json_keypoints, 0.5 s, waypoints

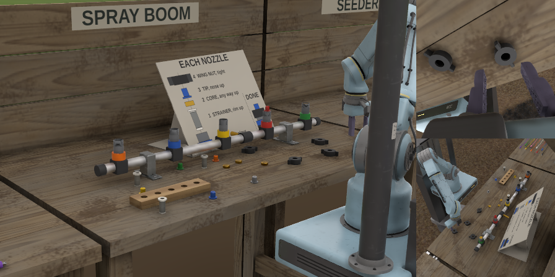R 395 -335 886, -1 0 -100, -24 -97 0, 43. Base. Camera -745 1193 1375, 74 -62 -27, -64 -77 1
{"arm": {"points": [395.7, -334.8, 1005.8, 402.5, -304.1, 885.8, 387.5, -365.2, 885.8]}, "base": [0.0, 0.0, 0.000]}

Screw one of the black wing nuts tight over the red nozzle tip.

{"arm": {"points": [386.0, -341.8, 983.8, 392.5, -312.0, 863.6, 377.2, -372.9, 864.0]}, "base": [0.0, 0.1, 0.000]}
